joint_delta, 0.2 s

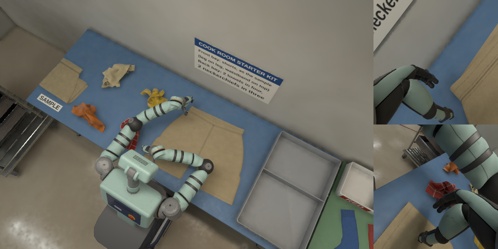R joints 101 34 -53 127 106 -88 52, 355 82 64, 1 0 -100, 4 100 0, 54, tips 12 6 105, 18 73 105, 3 73 105. L joints 106 25 -45 51 77 -96 63, 756 33 77, -2 0 -100, -99 13 2, 56, tips 12 -5 105, 18 -74 105, 4 -74 105. Torso joints 89. Base. Camera 143 -366 1707, 28 19 -94, 51 -86 -2

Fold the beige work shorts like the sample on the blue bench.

R491483489498484504491501t500500500i500500500m500500500 L511448491423463574446499t500500500i500500500m500499500 B500500500
